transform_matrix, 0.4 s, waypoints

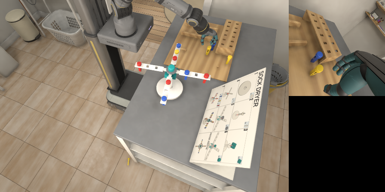R 569 18 982, 0 0 -100, 88 48 0, 34, tips 13 15 105, 18 63 105, 3 62 106. Base. Camera 595 -787 1717, -26 43 -87, 91 40 -7
matrix: -0.482 0.876 0.004 0.569 0.876 0.482 0.003 0.018 0.001 0.005 -1.000 0.982; gripper: 0.034; thumb: 0.013 0.015 0.105; index: 0.018 0.063 0.105; middle: 0.003 0.062 0.106
base: 0.000 0.000 0.000

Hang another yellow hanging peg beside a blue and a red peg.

matrix: -0.471 0.882 -0.002 0.588 0.882 0.471 -0.006 0.055 -0.004 -0.005 -1.000 0.945; gripper: 0.035; thumb: 0.012 0.015 0.105
